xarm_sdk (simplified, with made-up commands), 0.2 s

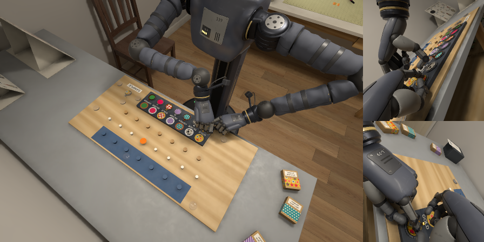R 387 207 864, 0 -1 -100, 60 80 0, 21, tips 17 22 107, 17 72 108, 6 43 74, -10 40 66, -22 39 59. L 344 246 824, 33 -25 -91, -72 56 -41, 0, tips 33 -78 94, 29 -112 121, 5 -40 64, -10 -37 59, -22 -38 54. Base. Camera 785 421 1582, -41 -36 -84, -67 74 1
right.set_servo_cartesian([386.6, 206.8, 863.5, -179.8, 0.3, 143.1])
right.set_gripper_position(184)
right.move_thumb(17.0, 21.6, 106.6)
right.move_index(16.6, 71.7, 108.0)
right.move_middle(6.2, 43.2, 74.0)
right.move_ring(-9.9, 40.4, 65.9)
right.move_little(-21.6, 39.1, 59.3)
left.set_servo_cartesian([343.8, 245.9, 824.0, -155.5, 0.0, -127.6])
left.set_gripper_position(0)
left.move_thumb(32.7, -78.0, 94.4)
left.move_index(29.1, -112.1, 120.8)
left.move_middle(5.4, -40.1, 64.4)
left.move_ring(-10.0, -37.4, 58.5)
left.move_little(-21.8, -37.8, 54.1)
base.move(0.0, 0.0, 0.0)

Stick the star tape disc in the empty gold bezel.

right.set_servo_cartesian([386.3, 207.0, 863.8, -179.8, 0.3, 143.1])
right.set_gripper_position(188)
right.move_thumb(17.0, 21.4, 106.4)
right.move_index(16.5, 71.7, 107.9)
right.move_middle(6.3, 43.3, 73.4)
right.move_ring(-9.9, 40.4, 65.3)
right.move_little(-21.1, 39.1, 58.5)
left.set_servo_cartesian([340.8, 245.6, 829.8, -155.7, 0.1, -127.6])
left.move_thumb(32.6, -78.1, 94.4)
left.move_index(29.3, -109.3, 121.9)
left.move_middle(5.4, -40.6, 64.2)
left.move_ring(-10.1, -37.5, 58.8)
left.move_little(-21.6, -37.9, 54.0)
